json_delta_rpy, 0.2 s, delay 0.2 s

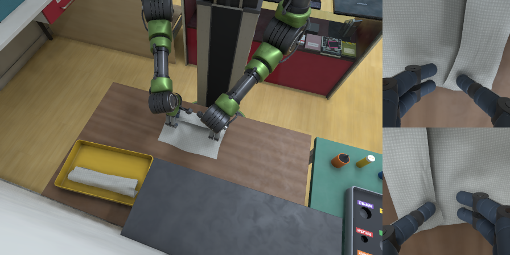R 295 -117 36, 0 0 -100, 100 -5 0, 25, tips 0 -22 145, 12 21 146, -12 20 146. L 307 71 38, -1 -1 -100, -100 5 1, 24, tips 0 21 145, 12 -20 147, -12 -20 147. Base. Camera 763 120 902, -45 -16 -88, -29 96 -2

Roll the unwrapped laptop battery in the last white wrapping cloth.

{"right": {"position": {"x": 8.7, "y": -0.2, "z": 1.8}, "rotation": {"roll": 0.0, "pitch": -2.2, "yaw": 0.0}, "grip": 0.32, "thumb": {"thumb_x": 0.0, "thumb_y": -4.0, "thumb_z": -0.1}, "index": {"index_x": 0.0, "index_y": 1.7, "index_z": 0.1}, "middle": {"middle_x": 0.0, "middle_y": 1.6, "middle_z": 0.0}}, "left": {"position": {"x": 8.4, "y": 0.0, "z": 2.4}, "rotation": {"roll": -0.1, "pitch": -1.8, "yaw": 0.1}, "grip": 0.33, "thumb": {"thumb_x": 0.0, "thumb_y": 4.7, "thumb_z": -0.7}, "index": {"index_x": 0.0, "index_y": -3.2, "index_z": -0.1}, "middle": {"middle_x": 0.0, "middle_y": -3.8, "middle_z": 0.0}}}
